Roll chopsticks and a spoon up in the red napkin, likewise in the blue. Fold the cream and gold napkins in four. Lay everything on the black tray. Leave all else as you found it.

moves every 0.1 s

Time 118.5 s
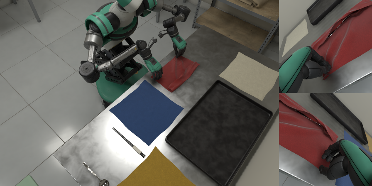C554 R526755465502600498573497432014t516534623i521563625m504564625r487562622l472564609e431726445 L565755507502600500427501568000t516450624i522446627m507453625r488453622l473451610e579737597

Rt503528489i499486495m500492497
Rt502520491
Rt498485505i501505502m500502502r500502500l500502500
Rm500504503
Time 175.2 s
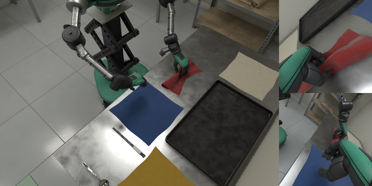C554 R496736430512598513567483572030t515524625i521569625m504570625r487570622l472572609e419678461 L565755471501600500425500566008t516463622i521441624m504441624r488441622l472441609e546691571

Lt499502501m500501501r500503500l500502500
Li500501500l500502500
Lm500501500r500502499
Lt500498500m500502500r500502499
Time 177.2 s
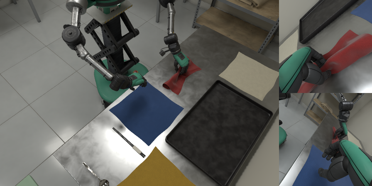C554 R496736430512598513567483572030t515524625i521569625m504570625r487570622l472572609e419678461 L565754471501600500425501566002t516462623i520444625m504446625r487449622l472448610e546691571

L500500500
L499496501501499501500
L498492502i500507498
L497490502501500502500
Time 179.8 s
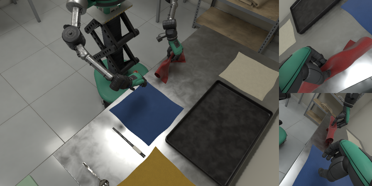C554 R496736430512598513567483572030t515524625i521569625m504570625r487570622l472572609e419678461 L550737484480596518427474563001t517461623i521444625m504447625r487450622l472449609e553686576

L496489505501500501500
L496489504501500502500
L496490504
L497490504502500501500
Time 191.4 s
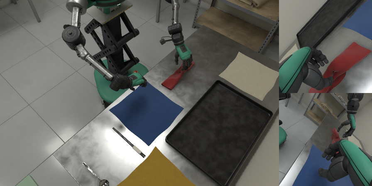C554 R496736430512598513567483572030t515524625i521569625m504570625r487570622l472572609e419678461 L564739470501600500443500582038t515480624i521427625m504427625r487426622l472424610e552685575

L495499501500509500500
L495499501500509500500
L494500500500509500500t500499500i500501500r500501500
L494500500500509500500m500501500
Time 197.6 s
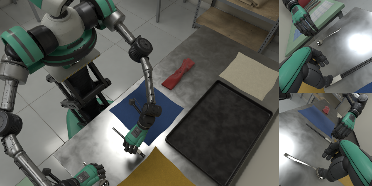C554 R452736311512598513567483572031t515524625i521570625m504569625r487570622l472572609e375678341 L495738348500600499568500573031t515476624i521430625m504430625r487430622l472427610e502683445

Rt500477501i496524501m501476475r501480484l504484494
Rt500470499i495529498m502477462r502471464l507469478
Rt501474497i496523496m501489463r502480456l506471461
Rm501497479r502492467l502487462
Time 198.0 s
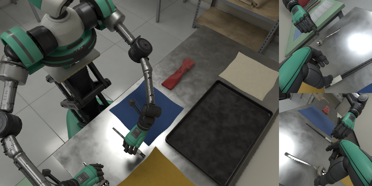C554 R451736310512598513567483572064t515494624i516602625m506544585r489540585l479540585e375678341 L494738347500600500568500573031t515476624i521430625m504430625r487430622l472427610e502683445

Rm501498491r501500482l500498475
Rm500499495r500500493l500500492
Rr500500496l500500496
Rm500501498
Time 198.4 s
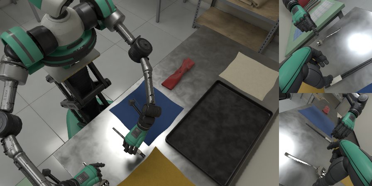C554 R451736310512598513567483572072t515488623i515606623m506543574r490540566l478539561e375678341 L494738347500600500568500573031t515476624i521430625m504430625r487430622l472427610e502683445

hold
hold
R500501500t500503501i500497501 L503505502l501501500
R501503501t500505502i500495502 L505510503i500501500m500501500
R501504501 L507512504
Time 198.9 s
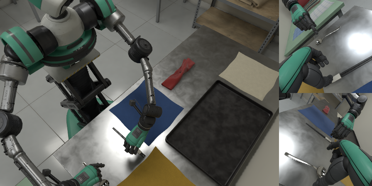C554 R451736310512598513567483572068t515490624i515603624m506543574r490540566l478539560e375678341 L496741348500600500568500573031t515476625i521430625m504430625r487430622l473428610e501684445

R501503501t500506501i500494501 L506511504t500499500m500500501r500501500
R501503501t500505501i500494501 L505511504m500501500
R501504501t500501500i500499500 L504511503500499500500
R501504501t500502500i500499500 L503510502
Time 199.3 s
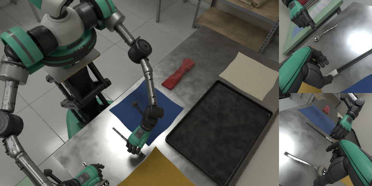C554 R452738310512598513567483572060t515496625i515597626m506543574r490540566l478539560e375679341 L498746349500600500568500573029t515475625i521431625m504431625r487431622l473428610e501686446

R501503501t500503501i500496501m500500499l501500499 L502509501l500501500
R501503501t499500500i500499500m500501500l501500500 L501509500
R500504501t499503499i499497499m500500501 L500510500
R500504501t500507498m500500501 L499510500
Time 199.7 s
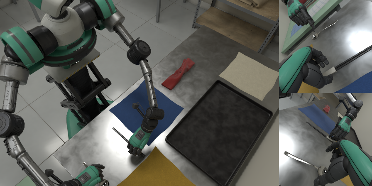C554 R452740311512598513567483572057t515498625i515595626m506544574r490540566l479539560e376679342 L499750350500600500568500574029t515475625i521431625m504431625r487431622l473429610e500687445

R501503501t500508497i500497500 L499509500i500501500
R501503501i500495496 L500508500
R501503501t500504494i500495496 L500507500
R501503501t500503494i500495493 L500505500
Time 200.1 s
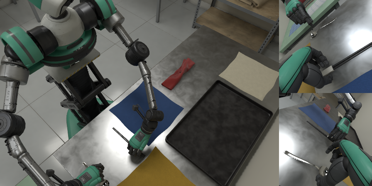C554 R453741311512598513567483572044t515507621i515588622m506544575r490540566l479539560e377680342 L498754350500600500568500574029t515475625i521432625m504431625r487431622l473429610e498688444

R501503501t500502494i500496492 L500504500t500497500i500503500m500503500r500503500l500502500
R501503501t500505492i500496492 Lt500496499i500502500m500501500l500503500
R501503501t500506491i500496492 Lt500492498i500504499m500502499r500505500l500506500
R501503501i500496495 Lt500496500i500504500m500504500r500504500l500504500
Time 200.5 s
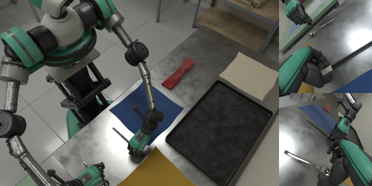C554 R453743311512598513567483572035t515513611i515582612m506544575r490540566l479539560e377681342 L498755350500600500568500574022t515471624i521434625m504433625r487434622l473432610e497688444

R501504501t500503500i501496500m500500499l500500499 Lt500499500i500501500m500501500r500505500l500505500
R501504501t501502498i501498497l499500500 Lt500502501m500501500r500502500
R501503501t501505497i501496497l500501500 Lt500498500i500504500m500505500r500505500l500505500
R500503501t500502497l500500501 Li500504500m500504500
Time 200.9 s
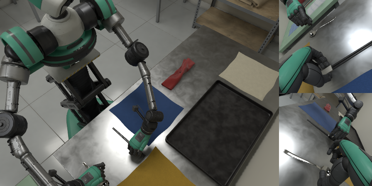C554 R454745312512598513567483572028t516517607i516577608m506544574r490540566l478539560e378681342 L498755350500600500568500574018t515470624i521437625m504436625r487439622l472438610e497688444

R500504501t500504499i500496499l501500500 Lt500496500i500505500m500504500r500506500l500506500
R501504501t500504500i500495500m500500501 Lt500499500m500505500r500506500l500506500
R501503501t501504500i501495500 Lt500502500i500499500r500506500l500506499
R501503501i501495500 Lt500499500i500501500m500500499r500501500l500502499
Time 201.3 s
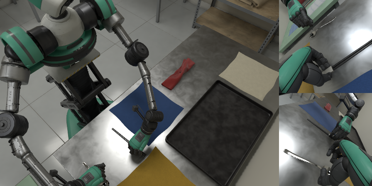C554 R454746312512598513567483572021t516522606i517571607m506544574r490540566l479539560e379682343 L498755350500600500568500574013t516469624i521440626m504442626r487446622l472445609e497688444

R501503501t501504500i501495500 Lt500493498i500503499m500499499l500499500
R501503501t501507500i500495500 Lt500491498i500505499m500500499
R501503501499499500500t500499500i500499500m500500499 Lr500500499
R501504501t500501499i500497499m500500498r500500499l500500498 Lt500494499r500501499
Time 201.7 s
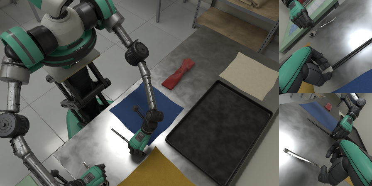C554 R454748313512599512567483572013t517526606i517566608m506544574r490540566l479539560e379683343 L499755350500600500568500574011t516467624i521440626m504441625r487445622l472444609e497688444

R501503501500500500500t500501500i500496500m500500499r499500500l499500500 Li499505499m500502500r500501500
Rt500503500m500500501r500500501 Lt500494499r500501500
R500500500t500504501r500500501l500500501 Li500505498
Rt500504500i500499500m500500501
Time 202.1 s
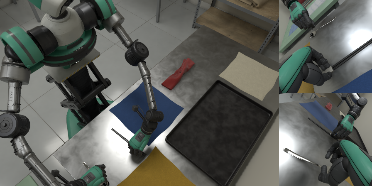C554 R455749313512599512567483572010t517528607i518563608m506543574r490540566l478539560e380683343 L498755350500600500568500574010t515467624i521441626m504442625r487446622l472444609e497688444

hold
R500500500t500501499i500497499m500500499r500500499l501500499 L500500500
R500502498i500499500m499500500r500501500l501500500 L500498500
R500505497t500501499i500498499m500500499r500500499 L500496500t501492498m500502499r500501500l500501500
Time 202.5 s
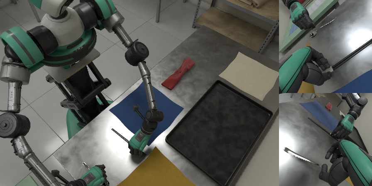C554 R454749312512599512567483572006t517531606i518561607m506543574r490540566l479539559e380683343 L498754350500600500568500574007t515465624i521444624m504442625r487446622l472444609e498688444

R499506497t500501500i500501500m500500501r500500501 L500495500t500494498
R499507498 L500494500t500496499i500502500r500501500
R500507499i500501501 L500494501t500497499m500501500r500501499
R500506500 L500494501t499501502i500500501m500503501r500502500l500502500
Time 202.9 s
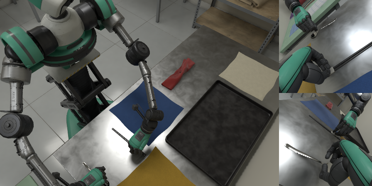C554 R454752311512599513567483572006t517532606i518562607m506543574r490540567l479539560e383684344 L498752350500600500568500574000t516459622i521446624m504444624r487447621l472445609e499688445

R500506500 L501494500i500501501r500502500
R500506500 L500493500t499500502i500502501m500504501
R500507500 L500493500t500497500i500504500m500504500
R500506500 L500495500t500496499i500501500m500501500
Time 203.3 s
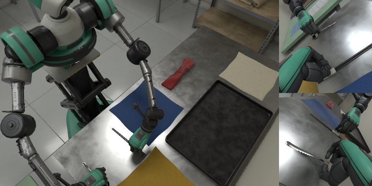C554 R454755311512599513567483572006t517532606i518562608m506543575r490540567l479539560e384685344 L498749350500600500568500574000t515459625i521447626m504448625r487449621l472447609e500687445

L500497500t501491497i499504498m500502499
R500500501 Lt501487496i499506498m500503499
Lt501492497i500505498m500502499
Lt501497499i500503499m500501500
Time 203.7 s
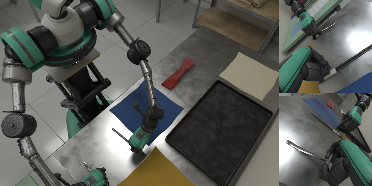C554 R454756311512599512567483572006t517532606i518562608m506543575r490540567l479539560e385686345 L499749350500600500568500574000t514456624i521447625m504449625r487449621l472447609e500687445

Lt501499499i500502499m500500499r500499500
L500500500500499500500t501502500i500499500m500497500r500497500l500497500
Lt500505500i500496500m500494500r500494500l500494500
L500501500500499500500t500509501i500493500m500492501r500492500l501493500
L500501500500499500500t500506500i500496500m500495500r500495500
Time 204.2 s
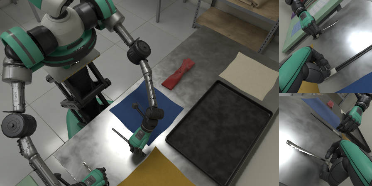C554 R454756312512599512567483572006t517532606i518562608m506543575r490540567l479539560e385686345 L499749349500600500567500574003t515462624i521443625m504443625r487443621l472441609e500687445

L500502500500499500500t500507500i500494500m500494500r500493500l500493500
L500502500500499500500r500496500l500495500
L500502500500499500500t500506500i500494500m500494500r500494500l500494500
L500502500
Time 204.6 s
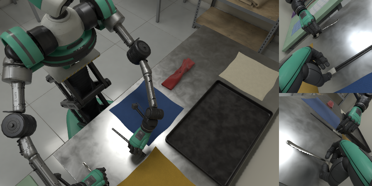C554 R454756311512599512567483572006t517532606i518562608m506543575r490540567l479539560e385686345 L499750349500600500566500575017t515469624i521437625m504437625r487437621l473434609e500687446

L500503500t500506500i500495500m500495500r500495500l500495500
L499504500r500496500l500496500
L499505500
L500507500
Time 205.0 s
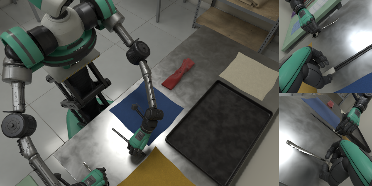C554 R454756311512599512567483572006t517532606i518562608m506543575r490540567l479539560e385686345 L498752349500600500566500576027t514474624i521432625m504432625r487431621l473429609e499688445

L500508500
L500508500
L500506500
L500504500
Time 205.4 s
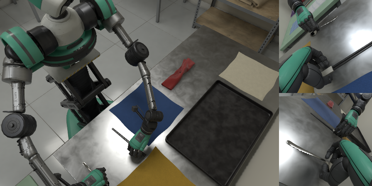C554 R454756311512599512567483572006t517532606i518562608m506543575r490540567l479539560e385686345 L499755349500600500566500575027t514475624i521432625m504432625r487431621l473429609e497689444

L500501500500499500500
hold
L500500500500500500500
Lt501499500r500503500l500503500
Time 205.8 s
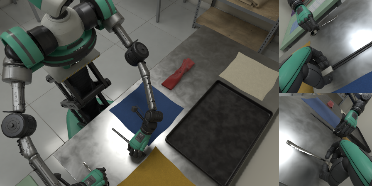C554 R454756312512599512567483572006t517532606i518562608m506543575r490540567l479539560e385686345 L499755349500600500565500576028t515475624i521432625m504432625r487431621l473429609e497689444

Lt501495500i500503500m500501500
Lt501490498i499505499m500502499
Lt501489497i499506498m500503499
Lt501491498i500505499m500503500
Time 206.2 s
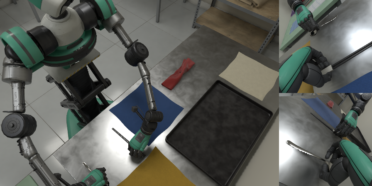C554 R454756312512599512567483572006t517532606i518562608m506543575r490540567l479539560e385686345 L499756349500600500565500576016t516467623i521437624m504434624r487434621l473432609e497689444

Lr500505500l500505500
Lm500502500
Lt500495499i500505499m500503499r500505500l500505500
Lr500501500
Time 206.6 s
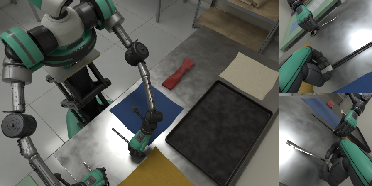C554 R454756312512599512567483572006t517532606i518562608m506543575r490540567l479539560e385686345 L499755349500600500565500576014t516465623i521437625m504436625r487438622l472437609e497689444

L500500501t500494499l500502500
Lt500493498i499505499r500501500
Ll500501500
Li500506499m500502500l500501500
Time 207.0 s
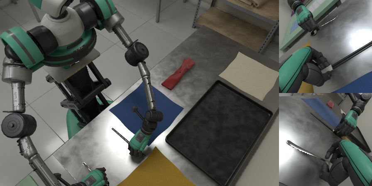C554 R454756312512599512567483572006t517532606i518562608m506543575r490540567l479539560e385686345 L498755349500600500565500576013t516465623i521438625m504437624r487438622l472439609e497689444

hold
Lt500493498i500506498m501503500
Ll500501500
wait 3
L500498500
L500495500
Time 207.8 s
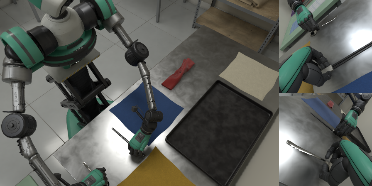C554 R454756312512599512567483572006t517532606i518562608m506543575r490540567l479539560e385686345 L498755349500600500565500576012t516465623i521438625m504437625r487438622l472441609e497689444

L500493500
L500494500t500496499i500503499r500502499
L500494500t500498499i500501500m500501499l500501500
L500494501t500498499i500501500m500502499
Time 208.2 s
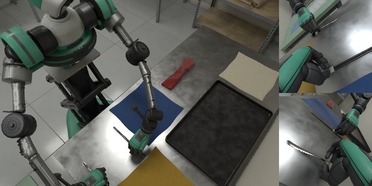C554 R454756312512599512567483572006t517532606i518562608m506543575r490540567l479539560e385686345 L498753349500600500565500576003t516459621i521443623m505440624r487440621l472441609e498688445

L500494501t499504503i500499502m499503501r500504501l500506500
L500494500i500500502
L500493500t499503503i500501501m500503501r500504500
L500494500t500497501i500505500m500505500r500506500
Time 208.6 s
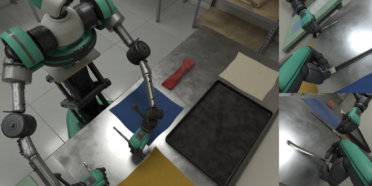C554 R454756312512599512567483572006t517532606i518562608m506543575r490540567l479539560e385686345 L499750349500600500565500576005t515463624i521443625m504443625r487444622l472446609e500688446

L500496500t500495500i500505500m500505500
Lt500495500i500505500m500505500
Lt501495498i500502499m500501499
Lt501493498i500503499m500501499
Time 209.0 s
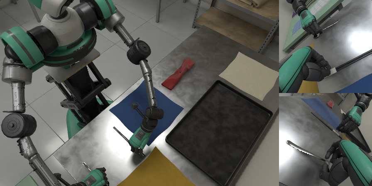C554 R454756311512599512567483572006t517532606i518562608m506543575r490540567l479539560e385686345 L499749349500600500565500576000t515458624i521447626m504448625r487449622l472447609e500688446

Lt501499500i500496501m500502497
Lt499517503i499481503m501510486r502507493l502503498
Lt499531503i497461501m502513468r504517474l508513487
Lt500546499i495457497m501507460r503513455l510518467
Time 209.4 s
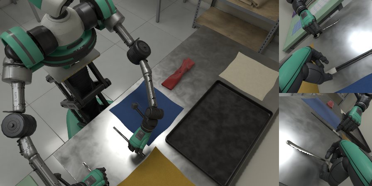C554 R454756311512599512567483572006t517532606i518562608m506543575r490540567l479539560e385686345 L499749349500600500565500576015t514472627i520426629m505459607r489459611l476452605e500688446

Lt501534498i495468495m501499470r501501456l504511461
Lt501523496r499494475l499499470
Lt500512497r499496491l499497486
Lm500498496r500499497l500499495
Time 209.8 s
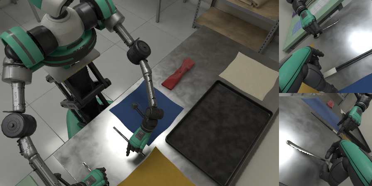C554 R454756311512599512567483572006t517532606i518562608m506543575r490540567l479539560e385686345 L499749349500600500565500576069t515510624i515394624m506458577r490460567l479462563e500688446

Lt500501500i500502501
L499500501l500500498
L498499502500501500500t500496501l500499497
L498500503t500499500i500501500
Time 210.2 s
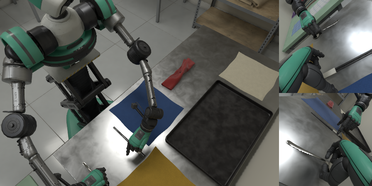C554 R454756311512599512567483572006t517532606i518562608m506543575r490540567l479539560e385686345 L498749350500600500566500575067t515509624i515398625m506456574r491460566l479462560e500688446

L498500503500501500500t500494502i500507502m500500499r500500499
L497500503t500496500i500504500m501500500r499500500
L497500503500501500500t500495501
L498500503500501500500t500500499i500495499m500500501r500500501
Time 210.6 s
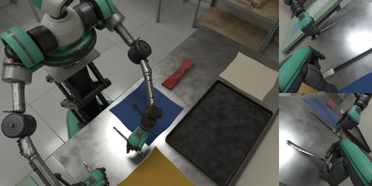C554 R454756312512599512567483572006t517532606i518562608m506543575r490540567l479539560e385686345 L497749351500600500567500574058t515504625i515406627m507456574r490460566l479461560e501689447

L498500502500501500500t500496500i500497499
L498500502500501500500
L498500502t500495500i500501499
L498500502500501500500t500496500i500504499
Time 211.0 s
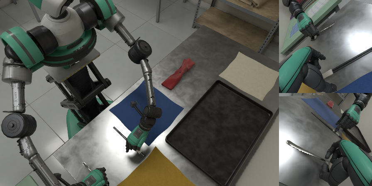C554 R454756311512599512567483572006t517532606i518562608m506543575r490540567l479539560e385686345 L496749352500600500568500574052t515499625i515408627m506456575r490460566l479461560e501689448

L498500502t500496499i500503498
L498500502t500496496i500495498
L498500502t500495493i500488498
L499500502500501500500t500496493
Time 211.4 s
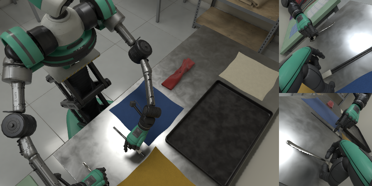C554 R454756312512599512567483572006t517532606i518562608m506543575r490540567l479539560e385686345 L495750352500600500568500573049t516493619i515401625m506456575r490460566l479461560e502690449

L499500502t500496493
L498500502t500496497i500505501m500500499
L498501501t500495500i500511502m500500498r500499498l500499499
L499501501500501500500t500497495i500506500m500501500r500499500l500499500
